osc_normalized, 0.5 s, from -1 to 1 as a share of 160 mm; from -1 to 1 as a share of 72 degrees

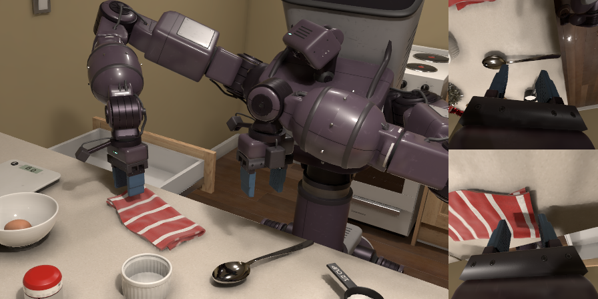R 567 -304 950, 3 9 -100, -35 -93 -10, 52. L 577 35 1061, 0 1 -100, -81 58 0, 52. Camera 1415 405 1525, -81 -44 -40, -50 86 6

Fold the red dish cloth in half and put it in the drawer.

[0.012, 0.000, -0.145, 0.000, 0.001, 0.007, -0.11, 0.000, 0.000, 0.000, 0.000, 0.000, 0.000, -0.10]
